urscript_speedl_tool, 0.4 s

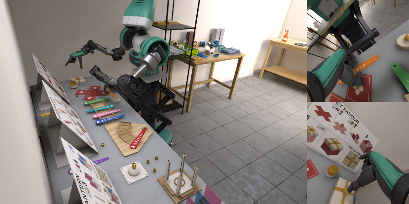R -594 586 1553, -28 95 -11, -84 -30 -45, 72, tips 15 -12 123, 15 106 124, 6 44 75, -10 40 67, -21 39 59. L -286 741 1430, 2 100 2, -85 2 -52, 20, tips 17 -23 106, 17 -71 107, 6 -44 74, -10 -40 66, -21 -39 60. Base. Camera 747, 3 49 87, 100 -6 0

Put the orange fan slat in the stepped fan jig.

speedl(in_tool([0.000, 0.000, 0.000, 0.00, 0.00, 0.00]), a=5) # right
rq_move(65) # right
set_thumb([0.000, 0.000, 0.000]) # right
set_index([0.000, 0.000, 0.000]) # right
set_middle([0.000, 0.000, 0.000]) # right
set_ring([0.000, 0.000, 0.000]) # right
set_little([0.000, 0.000, 0.000]) # right
speedl(in_tool([-0.001, 0.001, 0.009, 0.00, 0.00, 0.00]), a=5) # left
rq_move(202) # left
set_thumb([0.000, 0.000, 0.000]) # left
set_index([0.000, 0.000, 0.000]) # left
set_middle([0.000, 0.000, 0.000]) # left
set_ring([0.000, 0.000, 0.000]) # left
set_little([0.000, 0.000, 0.000]) # left
set_base([0.000, 0.000, 0.000])
